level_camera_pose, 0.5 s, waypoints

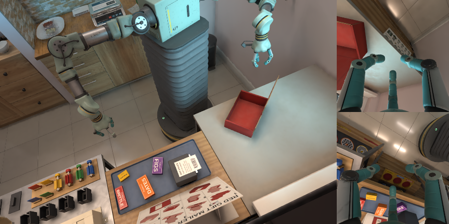R -481 910 524, 1 100 0, 94 -1 33, 66, tips 0 -41 146, 35 20 147, -35 20 146. L 405 845 872, 12 98 -16, -14 18 97, 42, tips 0 29 146, 25 -15 147, -25 -15 147. Base. Camera 1802, -13 82 56, 99 16 0
R380728381501600500594499533066t500500500i500500500m500500500 L601711468512598484486518597042t500500500i500500500m500500500 B500500500

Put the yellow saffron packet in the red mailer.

R380728381501600500594499533067i500501500m499500500 Lm500501499 B548391621
